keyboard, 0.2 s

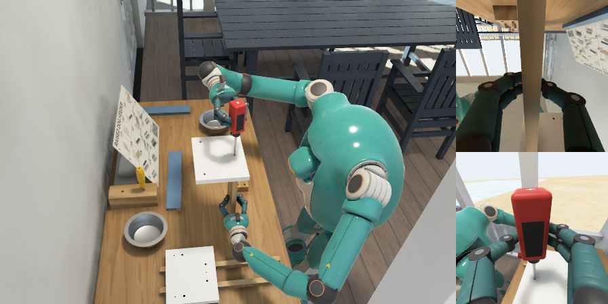R 54 767 974, 41 17 -89, -91 -1 -42, 35, tips 0 -25 144, 12 27 146, -12 27 146. L 56 1140 961, -14 -1 99, -99 -5 -14, 11, tips 0 14 145, 12 -15 146, -12 -14 146. Base. Camera 1283, 2 68 73, 100 -4 0

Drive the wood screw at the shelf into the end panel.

R> f1 x15 L> x11
